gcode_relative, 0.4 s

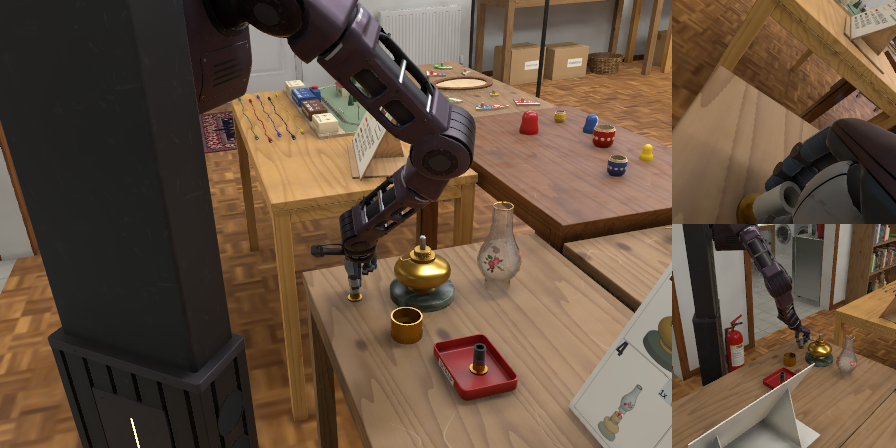R 348 -118 30, 0 0 -100, 92 39 0, 15, tips 12 22 105, 20 51 106, 5 49 106, -8 34 55, -18 33 50. Base. Camera -606 -554 684, 80 40 -44, 42 -90 -5

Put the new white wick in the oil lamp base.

G91 G1 X-0.3 Y0.1 Z13.0 A0.1 B0.1 C3.4 S0.0
M100 (thumb) 0.2 4.6 -2.2
M100 (index) -0.6 -3.9 -1.7
M100 (middle) -0.8 -4.7 -2.3
M100 (ring) 0.2 -0.1 -3.6
M100 (little) 0.8 0.0 -1.9
